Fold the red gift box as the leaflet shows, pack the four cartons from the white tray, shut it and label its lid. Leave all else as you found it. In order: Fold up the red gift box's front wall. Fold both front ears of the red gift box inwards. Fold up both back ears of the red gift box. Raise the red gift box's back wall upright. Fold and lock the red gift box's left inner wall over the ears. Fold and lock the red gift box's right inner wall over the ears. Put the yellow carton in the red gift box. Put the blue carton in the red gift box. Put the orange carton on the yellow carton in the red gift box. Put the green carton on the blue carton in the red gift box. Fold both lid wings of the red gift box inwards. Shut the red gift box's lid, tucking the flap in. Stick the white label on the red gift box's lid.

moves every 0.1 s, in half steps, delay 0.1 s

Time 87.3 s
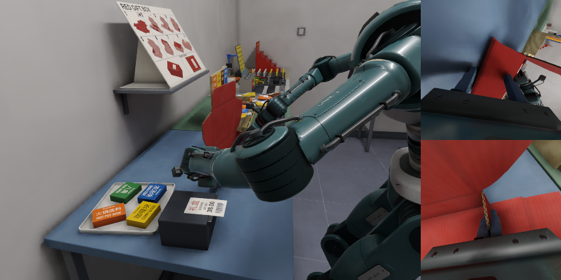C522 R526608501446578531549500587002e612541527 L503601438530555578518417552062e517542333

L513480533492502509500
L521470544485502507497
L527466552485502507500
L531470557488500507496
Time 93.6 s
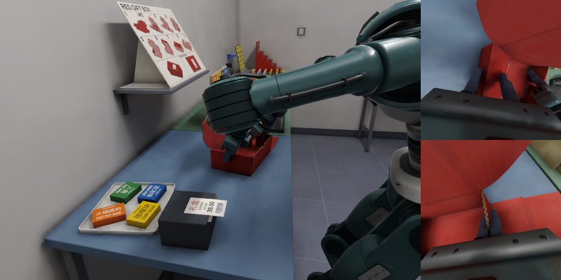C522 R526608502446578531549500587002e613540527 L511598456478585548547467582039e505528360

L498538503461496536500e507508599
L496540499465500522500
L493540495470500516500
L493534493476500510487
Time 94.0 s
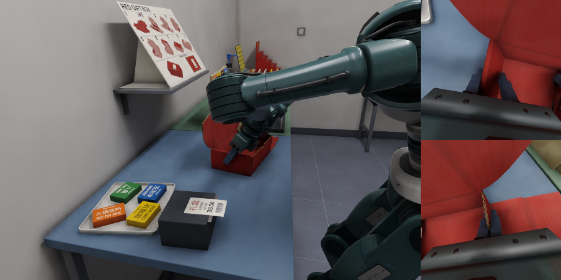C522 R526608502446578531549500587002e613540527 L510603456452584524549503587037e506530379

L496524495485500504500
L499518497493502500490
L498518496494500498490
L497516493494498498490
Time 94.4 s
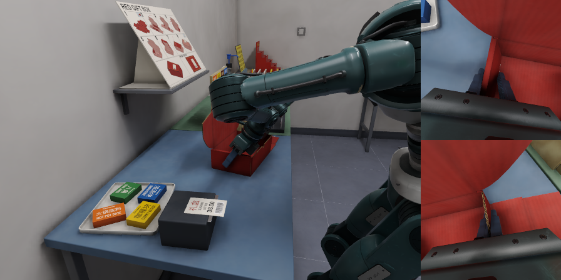C522 R526608502446578531549500587002e613540527 L509605454447583518549513586030e507531383

L498516496494500498490
L498516496498500496490
L500516500505500493490
L502520501510500490491
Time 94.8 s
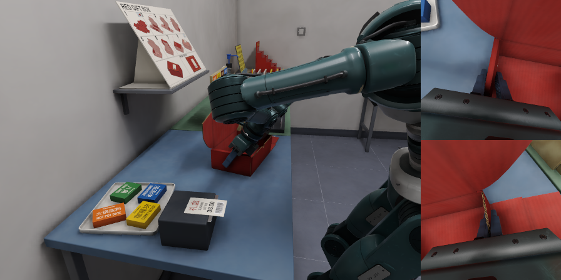C522 R526608502446578531549500587002e613540527 L509605454448583520549510586019e507531380

L502528504510500490492
L503532502506500492493
L503530502499500494495
L503526502496500495495
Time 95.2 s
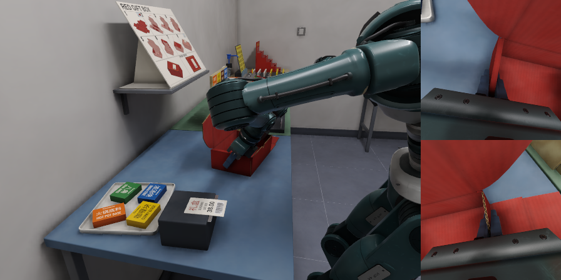C522 R526608502446578531549500587002e613540527 L509606453452583528549499587010e506532375

L502526504496500495495
L502526504498500496495
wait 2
R497522493 L499518497
R492512490 L494514491
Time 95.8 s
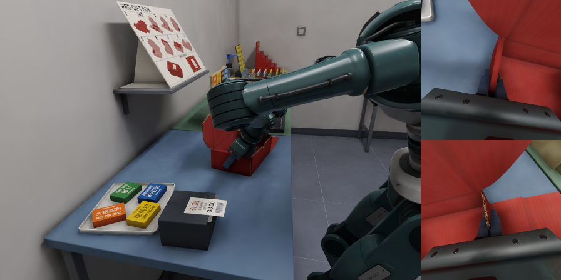C522 R526608502446578531549500587002e613540527 L509606453452583527549500587009e506533375

R485510480501498503500 L489512478
R478510468502496504500 L482512466498498496500e496490473
R478510465 L482512463498498496500
R479510466502496504500 L483512464
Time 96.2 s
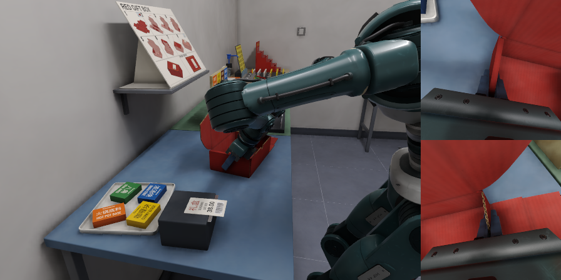C522 R524608499446579530548500588002e610541526 L507606450452583527548499587009e506532371

R483510472 L487512469496498495500
R486510478 L491512477
R492510487 L495512487
hold
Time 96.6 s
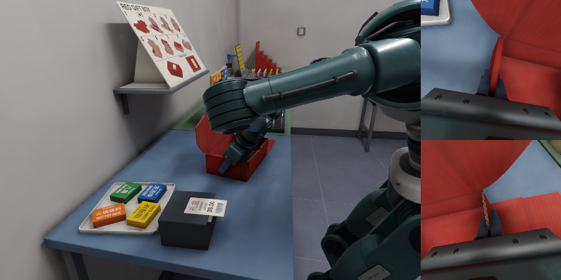C522 R520608494446579529547500588002e606542523 L504606445452584527547499588009e505530366

hold
R498510496504498505507 L501524498498500496507
R498508496504498505514 L503536499
R499496494 L503544499498500496507
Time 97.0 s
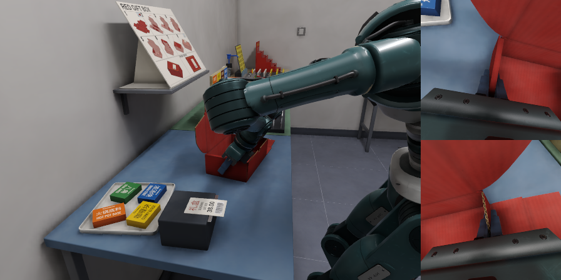C522 R520608493446579529547500589003e606542522 L504606444452584526547499588010e505531366

R501478496e500486507 L499544497
R501450498e500472514 L498546496
R503430499e504462519 L498548496
R520432499
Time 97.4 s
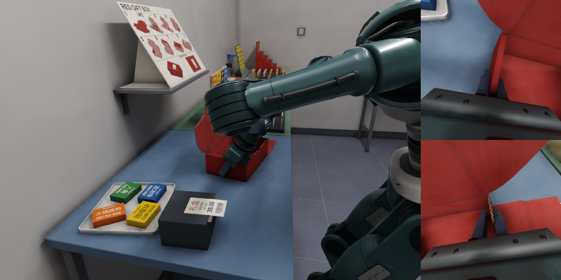C522 R520602492444578529546499589016e606539523 L505608445454585525547499588010e506531366

R538444502497504501500 L497544498
R546464517491518499500 L497530498
R546478536483534496500 L497518498e502508504
R544494552473552494500 L497514498
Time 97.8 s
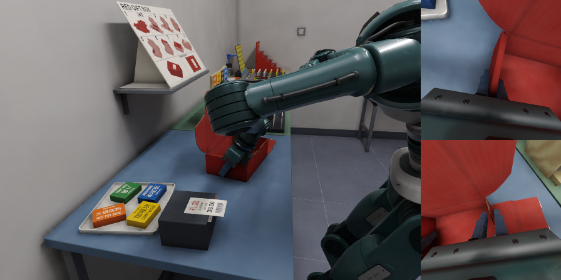C522 R528590493445578530550502586016e611534528 L505609444455586525547499588010e506531366

R541502560467566492500e530500513
R539510563462572491500e527498511
R536512564462574491500
R538518565465574491500
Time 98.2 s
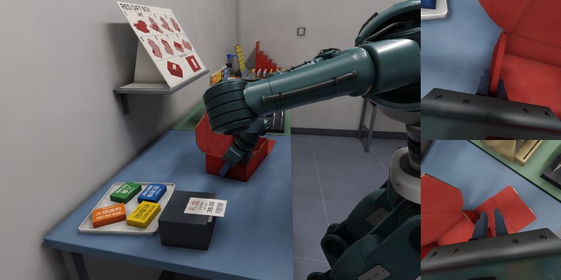C522 R537589505464588531582515555016e618534532 L505608444455586525547499588010e505531366

R536524561465574491497
R533534559464574492500
R530544552464574492500
R526552547465572491500e514518497
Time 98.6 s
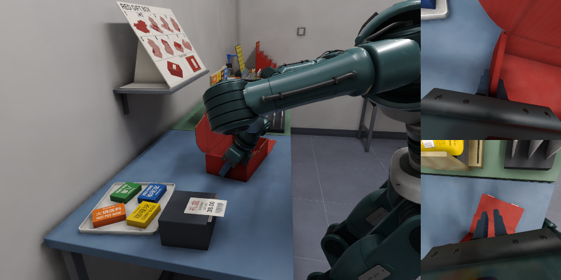C522 R544594518484597520599516500013e624536533 L505608444455586525548499588010e505531366

R520554538467566492500e508518496
R515544527475552495500e505516496
R510530517483534496500
R503514509494516498500
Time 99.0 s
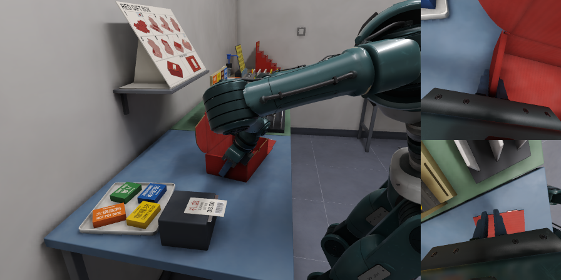C522 R549604526495600501588505452013e626540532 L505609444455586525548499588010e505531366

hold
R498502499500500500500
hold
L496516499501500506490
R507498493500502500500 L496520499501502506500
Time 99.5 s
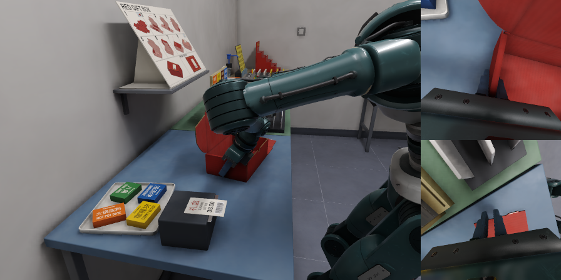C522 R549606527496600498584502445013e626541532 L505608444455586525547499588010e505531366

R516500487500504500500 L496524499
R514518490 L496524499502502504500
R504534498
R498536499
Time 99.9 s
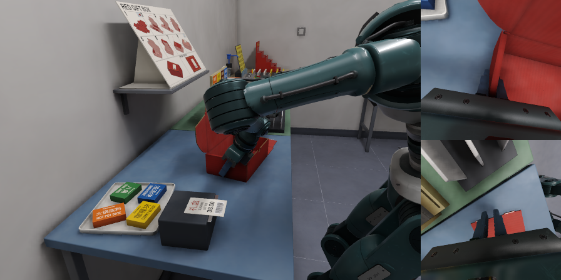C522 R552606525496600499583503444013e629542532 L505609445456586525548500587009e505531366

R498528499
R494518491
R490518483
R485516475
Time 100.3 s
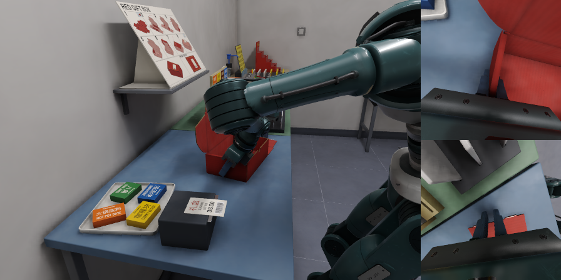C522 R552610525496600499583503444013e628543531 L505609445456586525549499587009e505531367

R481514470
R483512472
R488508482
R490502483492500502500
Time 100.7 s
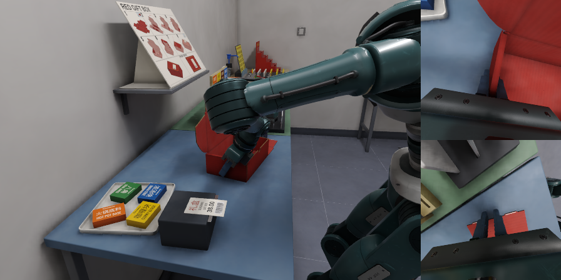C522 R551610523498600501583502444013e626544531 L505609445456586525549500587009e505531366

R490496483487500498500
R490492483475498488500
R489488480463496480500
R486486478455490484500
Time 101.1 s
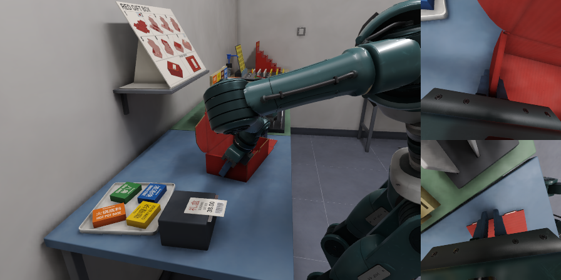C522 R551609523502600493583494444013e624544530 L505609445456586525549500587009e505531366

R485482475453484494500 L496524499504500505500
R482476473457476514500
R480476469460474531500
R477494460461486543500e543520505
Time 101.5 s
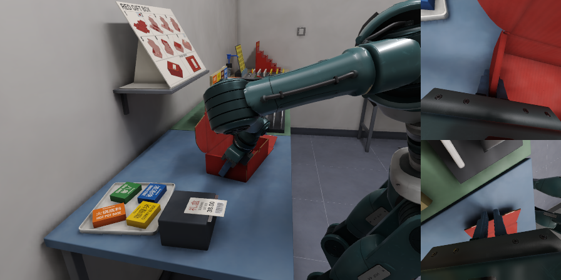C522 R549605521510594467588476458013e618544528 L505609444456586525549500587009e505531366

R473514455462500552500
R471522451465506551500
R469524440470500545503
R475516444483476546500
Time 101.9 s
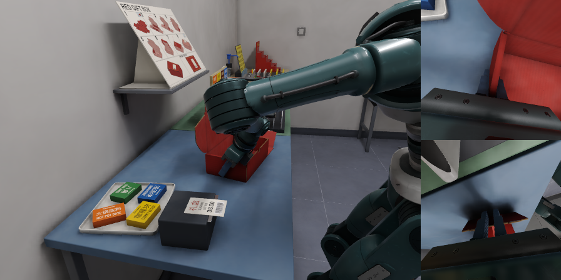C522 R545604515480581445593499464013e629549529 L505609444456586525549500587009e505531366

R483492472502456557515
R495474489520450574500
R496476485531452586525
R492484480542458594500
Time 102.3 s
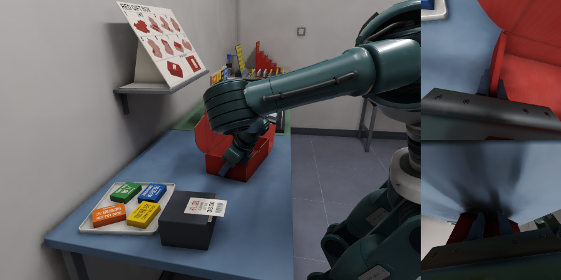C522 R542604508465568436592537489030e634555526 L505609444456586526549499587009e505531366

R486492478548462596522e569524484
R481498482556464589500
R478500490555466576500
R483504493536476546500
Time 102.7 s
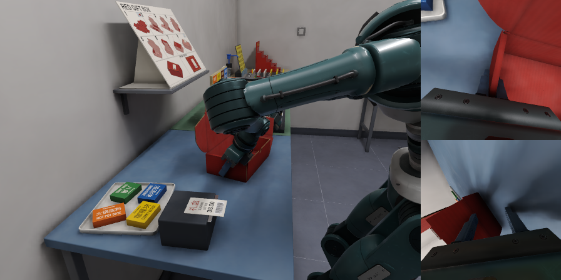C522 R540601504438556445547583531061e648560523 L505609445456586526550500586009e505530366

R493504495515490517500
hold
hold
R491494474498502499500
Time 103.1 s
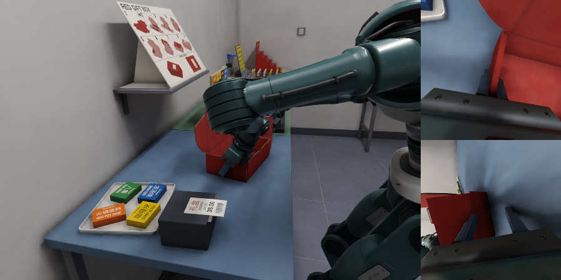C522 R538601504432551447525584548061e649563521 L505609445456586526550499586009e505530366

R484482455497506501500
R482476452498504499500
R482476463503502495500
R478474465510500492500
